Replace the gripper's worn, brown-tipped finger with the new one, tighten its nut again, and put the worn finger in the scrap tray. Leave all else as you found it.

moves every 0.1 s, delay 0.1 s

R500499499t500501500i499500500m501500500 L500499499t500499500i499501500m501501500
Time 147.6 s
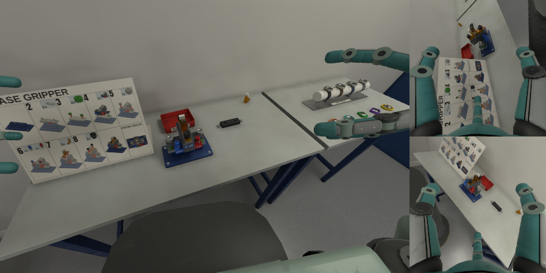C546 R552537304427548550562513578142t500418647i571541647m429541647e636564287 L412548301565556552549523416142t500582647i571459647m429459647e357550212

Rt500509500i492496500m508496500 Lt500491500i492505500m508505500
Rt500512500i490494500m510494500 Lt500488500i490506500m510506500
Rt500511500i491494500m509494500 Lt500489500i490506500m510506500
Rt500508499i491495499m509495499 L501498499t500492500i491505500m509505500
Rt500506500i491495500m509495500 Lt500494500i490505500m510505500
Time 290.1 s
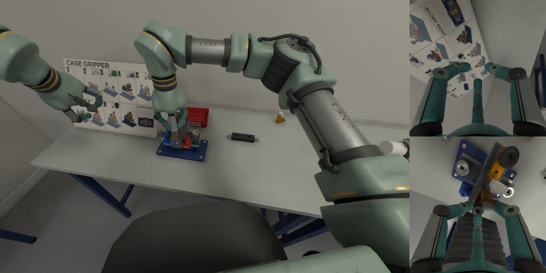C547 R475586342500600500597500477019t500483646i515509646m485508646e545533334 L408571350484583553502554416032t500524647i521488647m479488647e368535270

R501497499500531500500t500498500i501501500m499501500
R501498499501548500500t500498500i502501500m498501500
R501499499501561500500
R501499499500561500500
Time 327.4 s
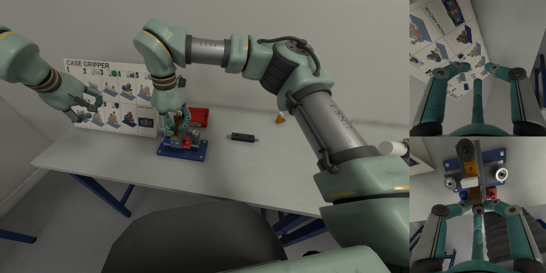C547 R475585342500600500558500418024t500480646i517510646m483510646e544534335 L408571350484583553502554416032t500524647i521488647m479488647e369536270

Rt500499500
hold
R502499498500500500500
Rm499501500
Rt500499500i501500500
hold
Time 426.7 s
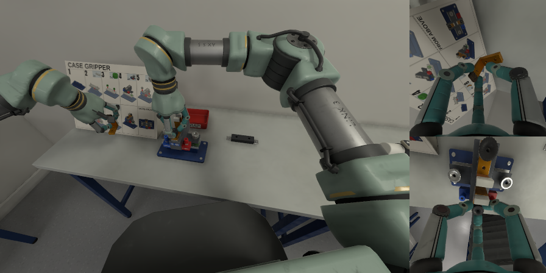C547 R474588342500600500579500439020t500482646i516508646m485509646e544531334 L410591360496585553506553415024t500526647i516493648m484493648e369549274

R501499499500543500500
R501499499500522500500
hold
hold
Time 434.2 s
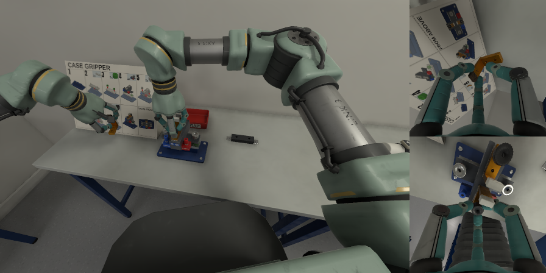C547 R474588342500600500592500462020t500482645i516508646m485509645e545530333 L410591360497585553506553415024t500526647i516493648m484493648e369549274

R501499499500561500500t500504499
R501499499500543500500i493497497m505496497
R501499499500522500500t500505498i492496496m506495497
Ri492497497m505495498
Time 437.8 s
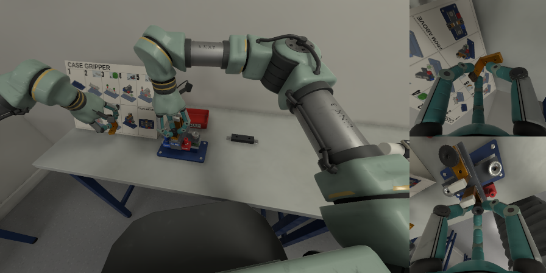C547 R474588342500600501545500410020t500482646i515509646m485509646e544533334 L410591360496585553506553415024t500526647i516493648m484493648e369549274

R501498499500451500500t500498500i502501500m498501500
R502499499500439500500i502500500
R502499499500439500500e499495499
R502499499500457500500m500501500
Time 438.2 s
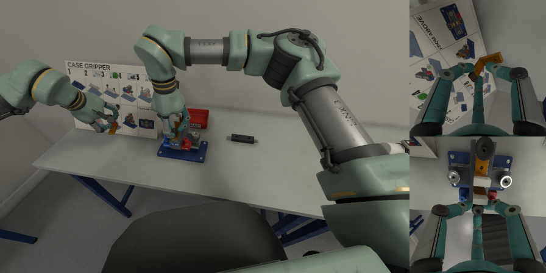C547 R474588342500600500587500451024t500480646i517510646m482509646e544530333 L410591360496585553506553415024t500526647i516493648m484493648e369549274

Rt500499500i501501500
R501499499500494500500
Rm499501500
hold
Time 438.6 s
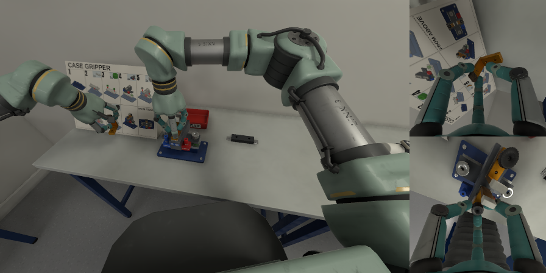C547 R474588342500600500597500477025t500479646i518510646m483510646e545530333 L410591360496585553506553415024t500526647i516493648m484493648e369549274

Rt500503501i497498501m502499501
R501499499500501500500t500501500i497499499m502499500
R501499499500503500500t500505498i493496497m507496497
R501499499500506500500t500501500i499499500m501499500
R501499498500512501500t500504499i495497498m504497498
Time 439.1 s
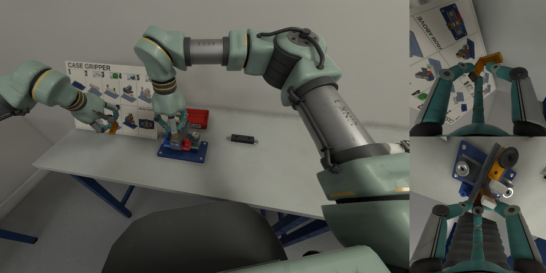C547 R474588342500600500597500475021t500481646i516509646m484509646e544529333 L410591360496585553506553415024t500526647i516493648m484493648e369549274

R501499498500529501500t500507498i491495497m508495497
R502499499500548500500t500507497i490495495m509495496
R502499499500561500500t500505498i491496496m506496497
R501499499500561500500t500504498i493498497m504497498
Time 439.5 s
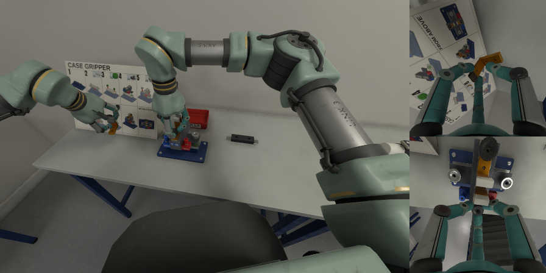C547 R474588342500600500579500439019t500483646i515508646m485509646e545531334 L410591360496585553506553415024t500526647i516493648m484493648e369549274

R501499499500543500500i492498497m505496497
Rt500505498i491497496m506495497
R501499499500506500500t500506498m507495497
Ri491496496
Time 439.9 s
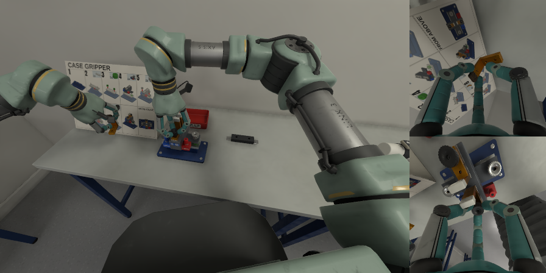C547 R474588342500600500542500409019t500483646i515508646m485509646e544533334 L410591360496585553506553415024t500526647i516493648m484493648e369549274

Rm508495496
R502498499500499500500t500504498i492497497m506496497
R501498499500495500500t500501499i497499499m502499499
R501498499500487500500t500499500i501500500m499500500
R501498499500469500500t500498500i502501500m498501500
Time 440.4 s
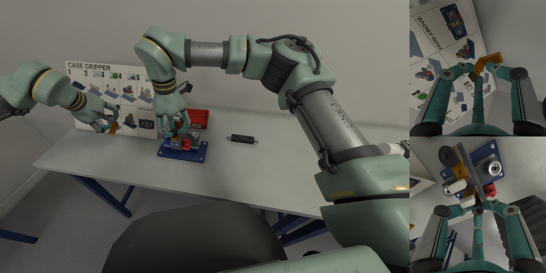C547 R474588342500600500543500410020t500482646i515509646m484509646e544533334 L410591360496585553506553415024t500526647i516493648m484493648e369549274

R501499499500451500500t500498500m498501500e499498499
R501499498500439500500
R501499498500439500500
R502498499500457501500t500499500i501501500
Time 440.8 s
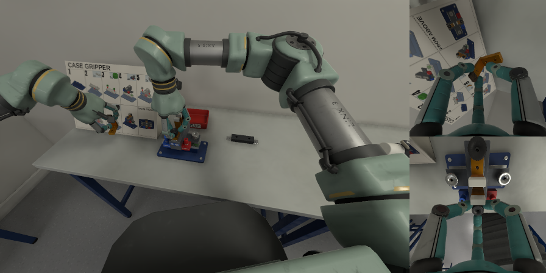C547 R474588342500600500582500442024t500480646i517510646m482510646e544531334 L410591360496585553506553415024t500526647i516493648m484493648e369549274

hold
R502499499500494501500i501501500
Rt500499500
Rm499501500
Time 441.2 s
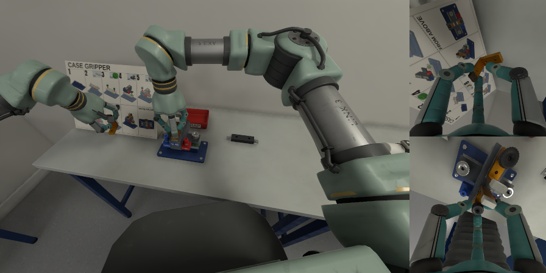C547 R474588342500600500597500477026t500479646i518510646m482510646e545529333 L410591360496585553506553415024t500526647i516493648m484493648e369549274

Rt500503500i497498500m503499500
R501499499500502500500t500502499i497498499m503499499
R501499499500503500500t500505498i493496497m507496497
R501499499500506500500t500499500i499500500m500499500
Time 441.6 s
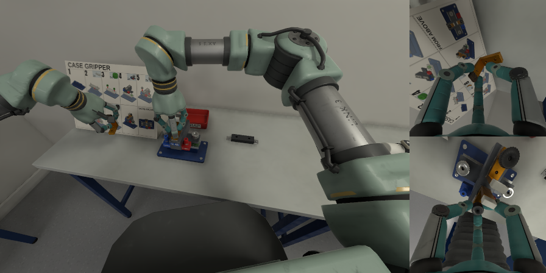C547 R474588342500600500597500476022t500481646i516509646m484510646e545530333 L410591360497585553506553415024t500526647i516493648m484493648e369549274

R501499499500511500500t500503500i496498499m503498499
R501498499500529500500t500506498i492496497m507496497
R501499499500548500500i491495496m508495496
R501499499500561500500t500506498m508494496
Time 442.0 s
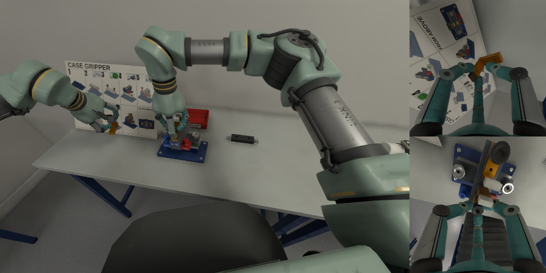C547 R474588342500600500589500455020t500482646i515508646m485510646e545530333 L410591360496585553506553415024t500526647i516493648m484493648e369549274

R501499499500562500500
R501498499500543500500i491496496
R501498499500522500500
hold
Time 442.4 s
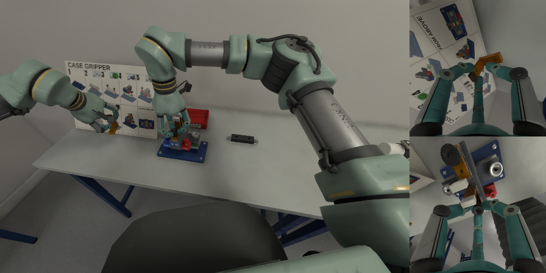C547 R474588342500600500544500410019t500482646i515508646m485509645e544533334 L410591360496585553506553415024t500526647i516493648m484493648e369549274

hold
hold
R501498499501494500500t500503499i496498498m504497498
R501498499501486500500t500500499i499500500m501500500
R501498499500468500500t500498500i501501500m499501500
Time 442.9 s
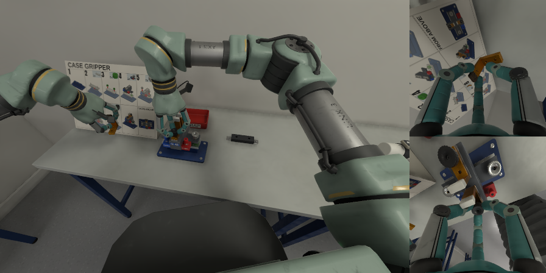C547 R474588342500600500543500410020t500482646i515509646m485509646e544533334 L410591360496585553506553415024t500526647i516493648m484493648e369549274

R501499499500451500500t500498500i502500500m498501500e498497499
R501499499500439500500
R501499499500439500500
R502498499500457500500m501500500
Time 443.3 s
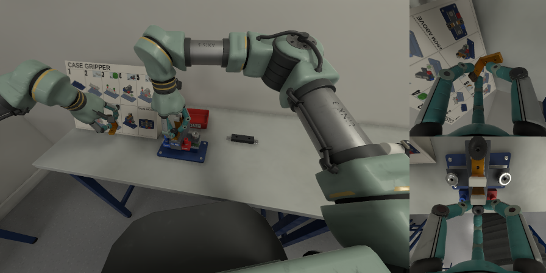C547 R474588342500600500582500443024t500480646i517510646m483510646e544531334 L410591360496585553506553415024t500526647i516493648m484493648e369549274

Rm501500500
hold
hold
hold
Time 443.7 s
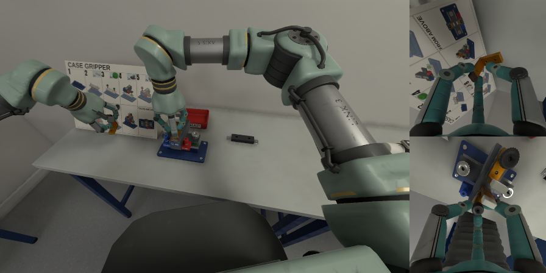C547 R474588342500600500597500477024t500480646i517509646m483510646e544529333 L410591360496585553506553415024t500526647i516493648m484493648e369549274

R501500499500501500500i499500500m500499500
R501500499500502500500t500503499i495498498m504497498
R501500499500505500500i496498499m503498499
R501499499500512500500
R501499499500530500500i497498499m503498499
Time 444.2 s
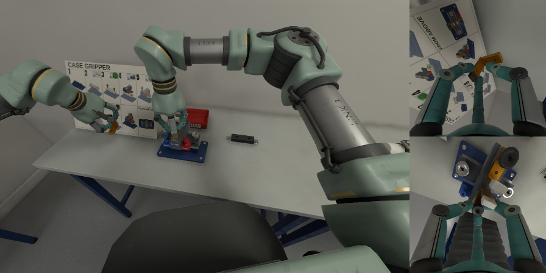C547 R474588342500600500597500475022t500481646i516509646m484510646e544529333 L410591360496585553506553415024t500526647i516493648m484493648e369549274

R501499499500548500500i495498498m504497498
R501499499500561500500t500503499m505496498
R501498498500561500500i494499498e499513503
R501498499501543500500t500504499i493498497m505495498
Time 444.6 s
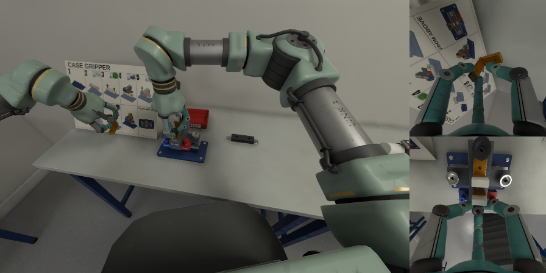C547 R474588342500600500573500431020t500482646i516508646m485510645e544531334 L410591360496585553506553415024t500526647i516493648m484493648e369549274

R501499499501522500500t500504498i492498496m506494496
Rt500505498i491497496
Rm507494496
hold
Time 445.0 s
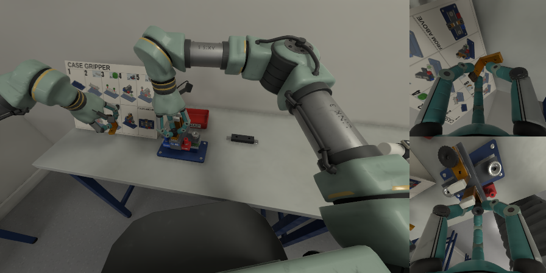C547 R474588342500600500541500409019t500483645i515508645m485509645e544533334 L410591360496585553506553415024t500526647i516493648m484493648e369549274

R501498499500498501500t500503499i494498498m505496498
R501498499500494501500t500501499i498499499m502499499
R501498499500487500500t500499500i501500500m499500500
R501498498500469500500t500499500i501501500m499501500
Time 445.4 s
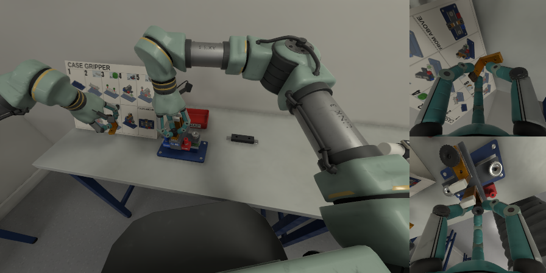C547 R474588342500600500545501411020t500482645i516508646m484510646e544533334 L410591360496585553506553415024t500526647i516493648m484493648e369549274

R501498498500451500500t500499500i501500500
R501498499500439500500
R502499499500439500500
R502499499500457500500
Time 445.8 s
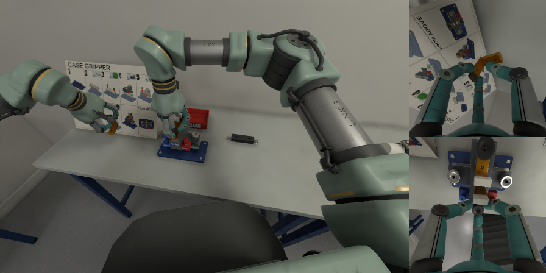C547 R474588342500600500587500451023t500481645i517509646m484510646e544531333 L410591360496585553506553415024t500526647i516493648m484493648e369549274

Rm501499500
hold
hold
R501499499500500500500
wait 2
R501499499500501500500t500502501i498500501m498500501
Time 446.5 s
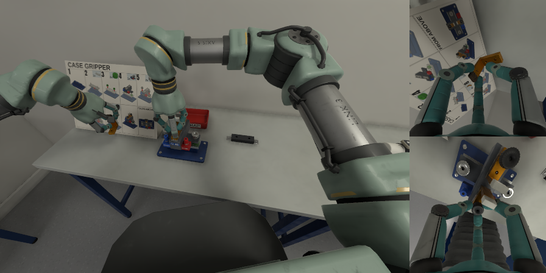C547 R474588342500600500597500477023t500481646i517509646m484510646e544529333 L410591360496585553506553415024t500526647i516493648m484493648e369549274

R501499499500503500500t500501500i497499499m502499499
R501499499500506500500t500502499i495498498m504497498
R502499499500512500500t500501499i497498498m503498498
R502499499500529500500t500503499i496498498m504497499
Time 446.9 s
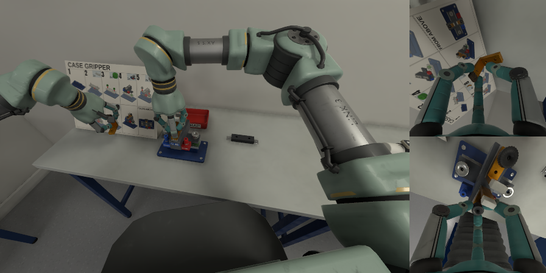C547 R474588342500600500596500473021t500481646i516509646m484510646e544529333 L410591360496585553506553415024t500526647i516493648m484493648e369549274

R501499499500548500500i495498498m505496499
R501499499500561500500t500505499i494498498m506496498e499512503
R501499499501561500500i493497497
R501499499501543500500t500505498i492496497m507495497
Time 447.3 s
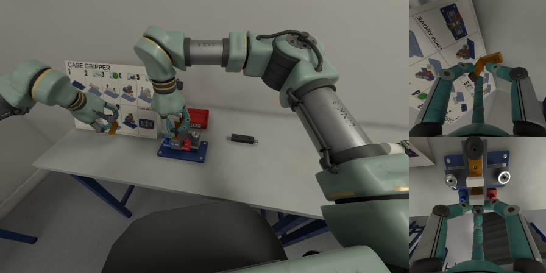C547 R474588342500600500565500424020t500482646i516508646m485509646e544531334 L410591360497585553506553415024t500526647i516493648m484493648e369549274

Rt500506497i491496496m508494496
R501499499500506500500t500505498i493497497m507495497
Rt500503499i494497498m505496498
hold
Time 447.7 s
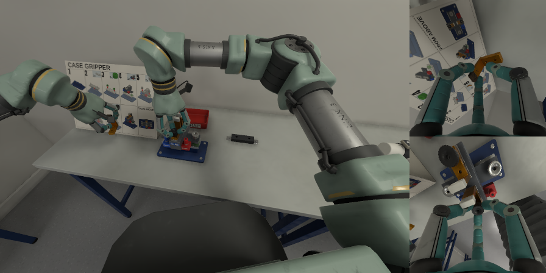C547 R474588342500600500542500409020t500482646i516508646m485509646e544533334 L410591360496585553506553415024t500526647i516493648m484493648e369549274

R501499499500499500500i495498498m504497498
R501499499500495500500t500501499i498499499m501499499
R501498499500487501500t500499500i501500500m499500500
R502498499500469501500t500498500i502501500m498501500
R502499499500451500500
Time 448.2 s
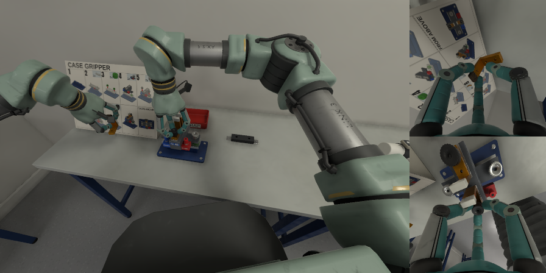C547 R474588342500600500547500412021t500481646i516509646m484509646e544532334 L410591360496585553506553415024t500526647i516493648m484493648e369549274

R502499499500439500500
R501499499500439500500
R501498499500457500500m499501500
Rt500499500i501501500
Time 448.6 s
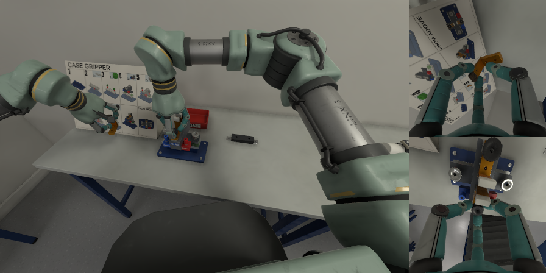C547 R474588342500600500591500459024t500480646i518509646m483510646e544529333 L410591360497585553506553415024t500526647i516493648m484493648e369549274

R501498499500494501500
hold
hold
R502499499500501500500t500503500i497499500m503498500
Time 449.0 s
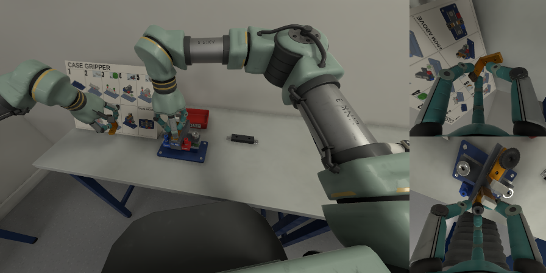C547 R474588342500600500597500477026t500479646i518510646m482511646e545528333 L410591360496585553506553415024t500526647i516493648m484493648e369549274

R502500498500503500500t500502500i497499499m503498499
R501500499500506500500t500505498i493496497m507496497e497507502
R501499499500512500500t500499500i499500500m501499500
R501499499500530500500t500503499i496498499m504497499
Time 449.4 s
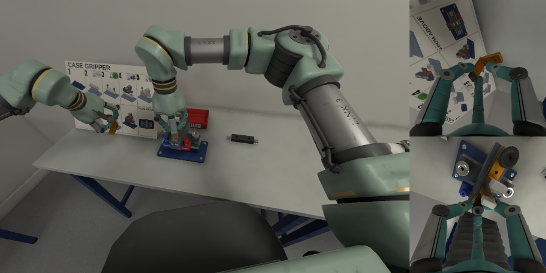C547 R474588342500600500597500475023t500481646i516510646m484510646e545529333 L410591360497585553506553415024t500526647i516493648m484493648e369549274

R501499499501548500500t500506498i492496497m508495497
R501499499500561500500t500506498i493496496m507495496
R501499499500561500500i492496496m507495496
R501499499500543500500t500505498m507494496
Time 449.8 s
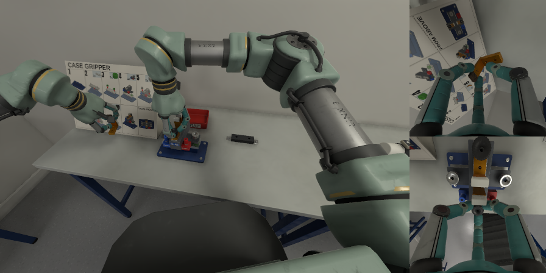C547 R474588342500600500573500431019t500482645i515508646m485510646e544531334 L410591360496585553506553415024t500526647i516493648m484493648e369549274

hold
R501498499500506500500
hold
hold
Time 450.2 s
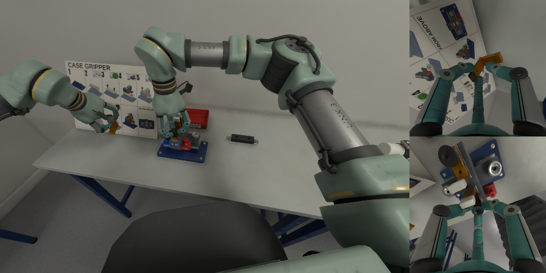C547 R474588342500600500542500409019t500482645i515508645m485510646e544533334 L410591360496585553506553415024t500526647i516493648m484493648e369549274

hold
R501498499500495500500t500504498i493497497m506495497
R501498499500487500500t500502499i497499499m503498499
R501498499500468500500t500499500i501500500m500501500
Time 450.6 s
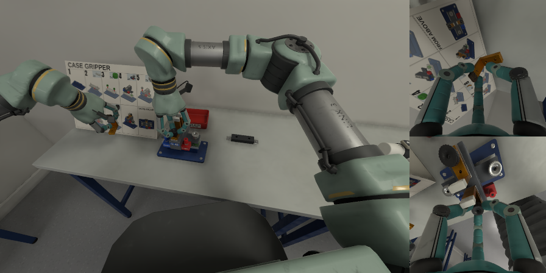C547 R474588342500600500544500410019t500482645i515508646m485509646e544533334 L410591360496585553506553415024t500526647i516493648m484493648e369549274

R501498499501451500500t500498500i502501500m499501500
R501499499501439500500
R502499499500439500500
R502499498500457500500i500499500e498500500
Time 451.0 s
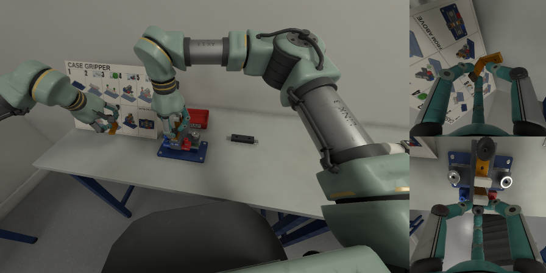C547 R474588342500600501582500442023t500481646i517510646m483510646e544530333 L410591360497585553506553415024t500526647i516493648m484493648e369549274

hold
R502499499500494501500
hold
R501499499
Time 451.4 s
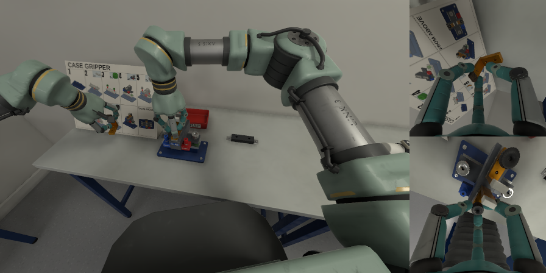C547 R474588342500600500597500477024t500480646i517509646m483510646e545530333 L410591360496585553506553415024t500526647i516493648m484493648e369549274

Rt500502501i498500501m501498501
R501499499500501500500t500501500i498499499m502498499
R501499499500503500500t500502499i496498498m504497498
R501499499500506500500i496498498
R501499499500512500500t500502499i496498498m505497498
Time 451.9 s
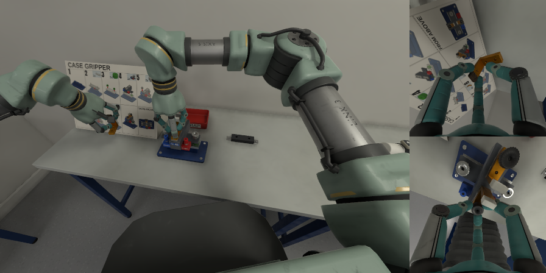C547 R474588342500600500597500476022t500481646i516509646m484510646e545530333 L410591360496585553506553415024t500526647i516493648m484493648e369549274

R501499499500529500500t500503499i495498498m505497498
R501499499500548500500
R501499499500561500500m504496497
R501499499500562500500t500503499i495498498m505495497
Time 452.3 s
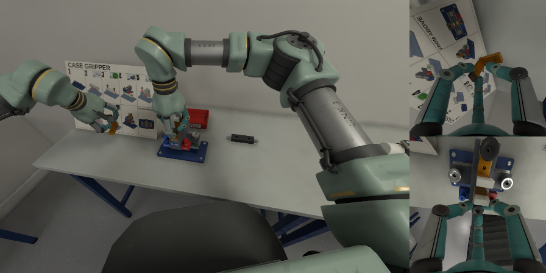C547 R474588342500600500579500439020t500482645i516508645m485510646e544531334 L410591360496585553506553415024t500526647i516493648m484493648e369549274

R501498499500543500500i494498498m506494497
R501498499500521500500t500504498i493497497m506494497
hold
Rm506494496
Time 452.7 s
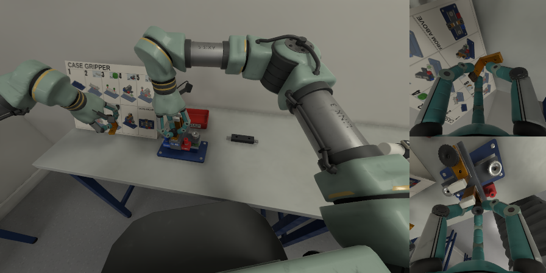C547 R474588342500600500542500409020t500482645i516508645m485510646e544533334 L410591360496585553506553415024t500526647i516493648m484493648e369549274

hold
Rt500503499i495498498m504495498
R501498499500495500500t500501499i498499499m501498499
R501498499500488500500t500499500i501500500m499501500
R501498499500469500500i501501500
R501498499500451500500
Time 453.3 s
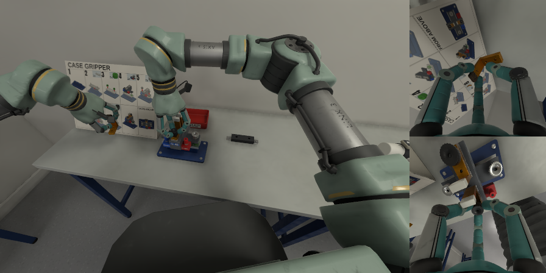C547 R474588342500600500547500412021t500481645i516508646m484510646e544533334 L410591360496585553506553415024t500526647i516493648m484493648e369549274

R501499499500439500500
R502499499500439501500
R502499499500457501500t500501500
Ri499499500
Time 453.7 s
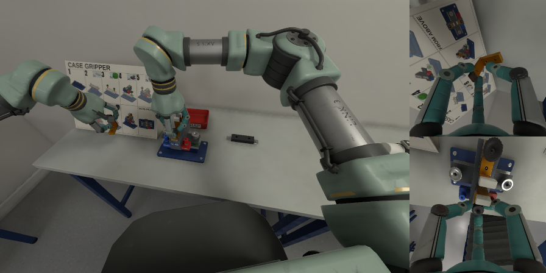C547 R474588342500600500591500459023t500481645i517510646m484511646e544529333 L410591360497585553506553415024t500526647i516493648m484493648e369549274

R501499499500494500500
hold
hold
R501499498500502500500t500501501i498500501m498500501
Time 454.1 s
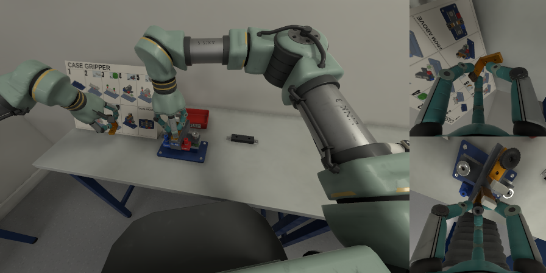C547 R474588342500600500597500477022t500481645i517509646m484511646e544529333 L410591360496585553506553415024t500526647i516493648m484493648e369549274

R502499498500503500500t500500501i497499499m501498499
R502499498500506500500t500503499i493496497m506495497
R502499499500511500500i494497496m506496497
R501499499500529500500t500502498i496498498m503498499e498508502
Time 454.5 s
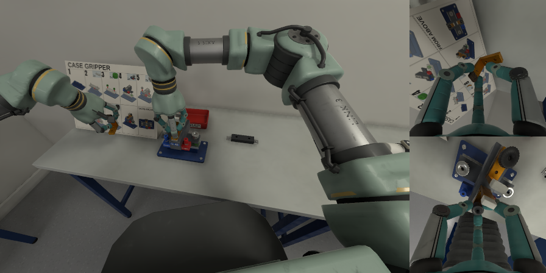C547 R474588342500600500597500474021t500481646i516509646m484510645e544529333 L410591360497585553506553415024t500526647i516493648m484493648e369549274

R501499499501548500500t500503499i495498498m503498499
R501499499500561500500t500503499
R501498499500562500500m504497499
R501499499500543500500t500504498i494497497m505496498
